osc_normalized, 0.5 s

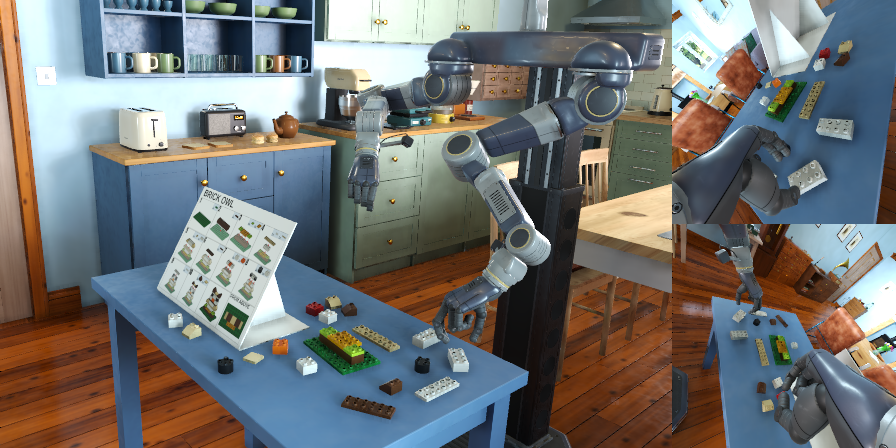R 352 -201 241, 0 0 -100, 71 70 0, 0, tips 17 38 106, 19 56 108, 7 43 74, -10 40 66, -21 39 59. L 427 172 69, 0 0 -100, -79 61 0, 43, tips 15 -18 124, 24 -76 125, 6 -77 125, -10 -40 66, -21 -39 59. Base. Camera 1372 894 641, -61 -74 -28, -77 63 3

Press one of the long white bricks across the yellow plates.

[0.000, 0.000, 0.000, 0.000, 0.000, 0.000, 1.00, 0.000, 0.000, 0.000, 0.000, 0.000, 0.000, 0.000, 0.000, 0.000, 0.000, 0.000, 0.000, 0.000, 0.000, 0.000, -0.033, -0.010, -0.063, 0.001, -0.003, -0.038, 0.04, 0.000, 0.000, 0.000, 0.000, 0.000, 0.000, 0.000, 0.000, 0.000, 0.000, 0.000, 0.000, 0.000, 0.000, 0.000, 0.000, 0.000, 0.000]
